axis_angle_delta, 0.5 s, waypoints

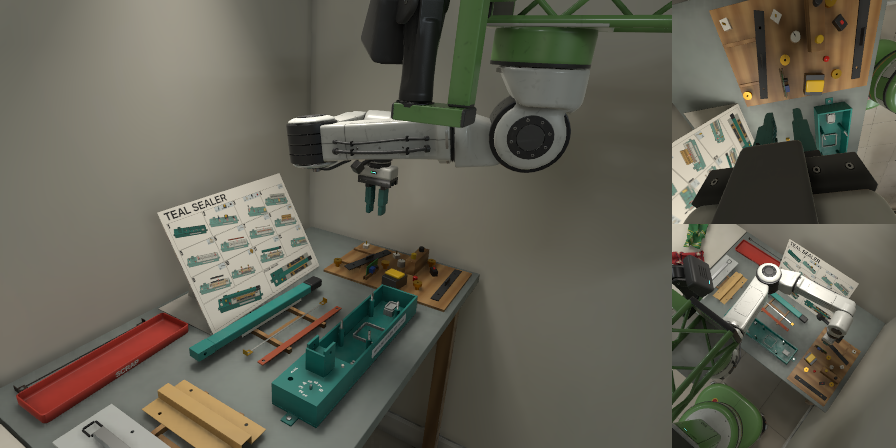R 713 -257 210, 0 0 -100, -100 0 0, 26. Base. Camera 208 762 617, 49 -79 -37, -84 -54 3

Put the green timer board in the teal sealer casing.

position: 0.0 0.0 -12.5; rotation: -0.35 -0.87 0.34 0.2
base: 0.0 0.0 0.0
